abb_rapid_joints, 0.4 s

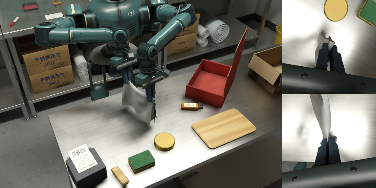R joints 110 26 -96 110 -88 81 59, 437 -38 181, 29 6 -96, 43 -90 7, 3. L joints 113 9 -112 69 -74 77 82, 573 32 177, 22 4 -97, 42 -90 6, 7. Torso joints 380. Base. Camera 1450 -253 994, -73 20 -65, 26 96 0
T_ROB_R: MoveAbsJ [110.2,25.7,-96.4,110.2,-88.4,80.9,58.7], vmax, fine, tool0;
T_ROB_R: g_MoveTo 3.5;
T_ROB_L: MoveAbsJ [112.9,8.5,-111.7,68.8,-73.9,77.0,81.7], vmax, fine, tool0;
T_ROB_L: g_MoveTo 7.2;
Set_torso [380.3];
Set_base [0.0,0.0,0.0];

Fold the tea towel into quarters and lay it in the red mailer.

T_ROB_R: MoveAbsJ [112.4,27.8,-93.7,104.7,-88.4,82.6,26.8], vmax, fine, tool0;
T_ROB_R: g_MoveTo 5.2;
T_ROB_L: MoveAbsJ [119.6,15.4,-112.8,76.9,-74.6,75.6,105.3], vmax, fine, tool0;
T_ROB_L: g_MoveTo 5.7;
